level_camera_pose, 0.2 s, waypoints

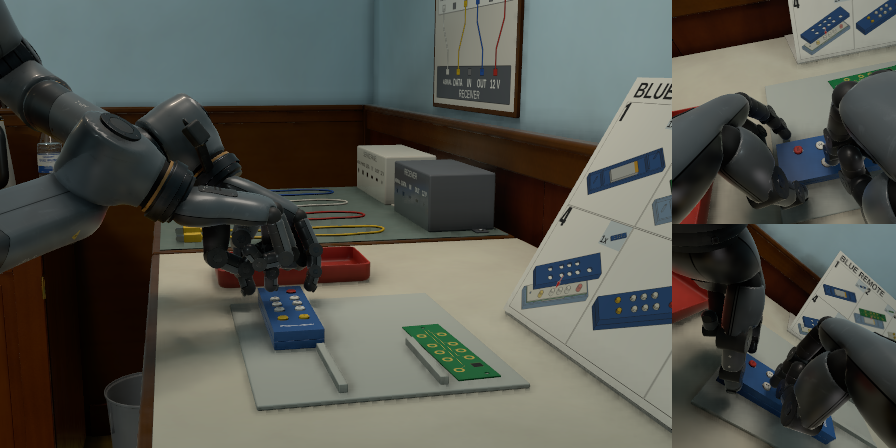R -72 227 852, 33 94 12, 92 -34 17, 0, tips 24 44 81, 23 47 124, 6 44 75, -13 40 67. L -67 242 910, 10 89 -45, -94 -7 -34, 36, tips 17 -11 124, 27 -82 125, 6 -44 75, -13 -40 67. Camera 275, 0 19 98, 100 0 0
R482557463533594512592466517000t500500500i500500500m500500500r500500500 L483561478510589455406493466036t500500500i500500500m500500500r500500500

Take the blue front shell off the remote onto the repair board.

R482558463532594512593466517000 L483562478510589455406493466036i500499500r500500501
